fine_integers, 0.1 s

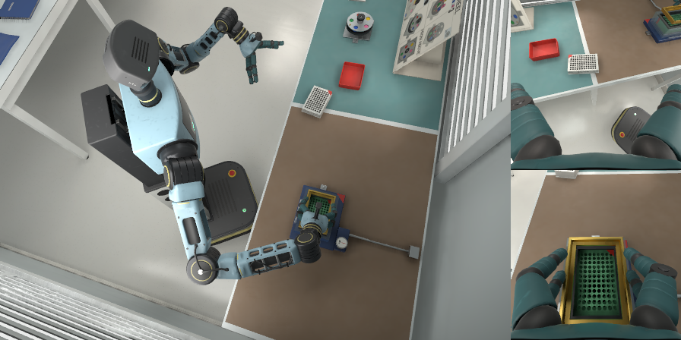R 431 -404 101, 43 60 -68, 81 -59 0, 77, tips 19 -47 131, 19 46 131, -19 54 130, -19 -54 130. L 455 150 201, 47 -57 -68, -77 -64 1, 112, tips 19 95 113, 19 -95 113, -19 -92 115, -19 93 114. Base. Camera 263 -648 1218, 1 38 -93, 94 -32 -12
43117,-40445,10077,-23029,-11715,-10109,7657,1857,-4667,13085,1857,4610,13107,-1857,5385,13019,-1857,-5400,13025,45524,15048,20064,23555,-10984,10243,11170,1857,9460,11277,1857,-9480,11268,-1857,-9217,11459,-1857,9308,11386,0,0,0

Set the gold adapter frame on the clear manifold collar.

43118,-40484,9974,-22954,-11787,-10068,7692,1857,-4681,13084,1857,4636,13105,-1857,497,12402,-1857,-498,12416,45509,15063,20072,23550,-10979,10245,11170,1857,9435,11242,1857,-9485,11284,-1857,-9361,11307,-1857,9455,11233,2,0,2
